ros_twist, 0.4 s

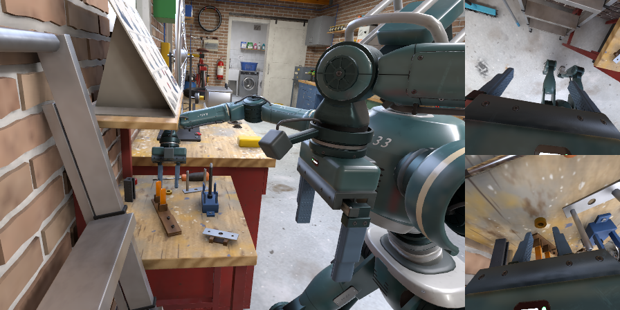R 556 -322 35, 0 50 -87, -100 0 -1, 40. L 320 266 227, 0 0 -100, 0 -100 0, 110. Base. Camera 491 575 444, -15 -94 -32, -99 13 6

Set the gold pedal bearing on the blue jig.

right_twist: {linear: {x: 0.002, y: -0.006, z: -0.040}, angular: {x: -0.01, y: 0.02, z: 0.00}}
right_gripper: {position: 0.040}
left_twist: {linear: {x: 0.000, y: 0.000, z: 0.000}, angular: {x: 0.00, y: 0.00, z: 0.00}}
left_gripper: {position: 0.110}
cmd_vel: {linear: {x: 0.000, y: 0.000}, angular: {z: 0.000}}
